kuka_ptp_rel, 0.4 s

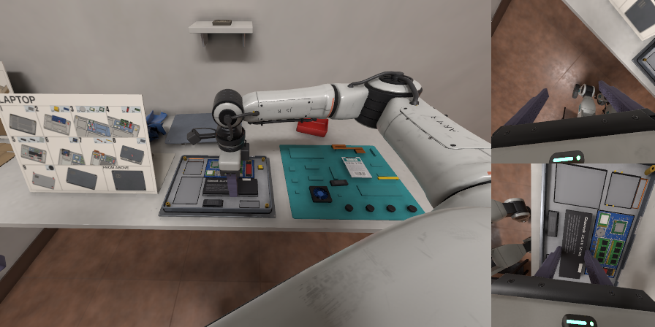R joints 87 34 -92 103 -93 86 3, 446 -129 840, 0 0 -100, 90 -43 0, 58. L joints 109 79 -84 126 -72 108 -106, 320 339 998, 0 0 -100, 42 -91 0, 128. Torso joints 305. Base. Head -24 47. Camera 143 -33 1274, 62 -28 -73, -41 -91 0

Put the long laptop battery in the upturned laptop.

R: PTP_REL {A1 -0.29, A2 0.01, A3 -0.15, A4 -0.04, A5 -0.29, A6 -0.27, A7 -0.03}
R: GRIP(47.6)
L: PTP_REL {A1 0.02, A2 -0.06, A3 0.00, A4 0.00, A5 0.02, A6 0.02, A7 0.06}
